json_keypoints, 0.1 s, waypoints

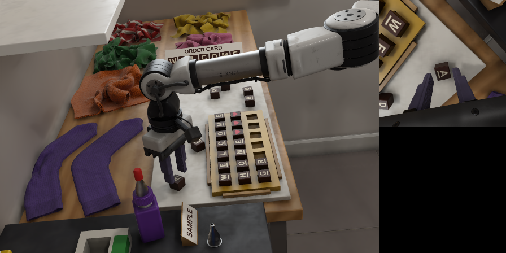R 766 390 54, 0 1 -100, 39 92 1, 34. Camera 485 1137 671, 25 -81 -54, -97 -22 -12
{"arm": {"points": [766.3, 389.1, 173.8, 755.0, 365.1, 53.6, 776.4, 415.2, 54.0]}}

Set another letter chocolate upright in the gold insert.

{"arm": {"points": [766.9, 388.9, 159.7, 755.2, 365.0, 39.6, 776.4, 415.2, 39.8]}}
